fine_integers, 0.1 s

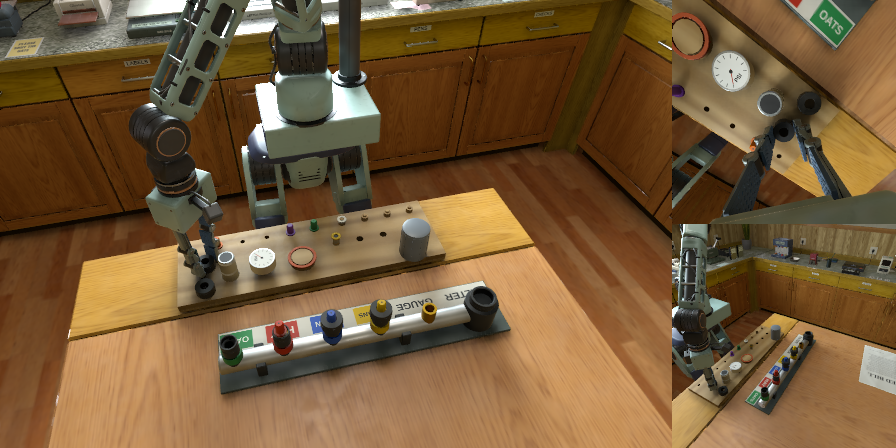R 374 -264 45, 0 0 -100, 79 -61 0, 33. Base. Camera 976 -139 694, -69 15 -71, 23 97 -2
37352,-26375,4453,-28181,-13810,23,3312,0,0,0

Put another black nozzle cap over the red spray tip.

37353,-26377,4957,-28091,-13994,23,2388,-2,3,0
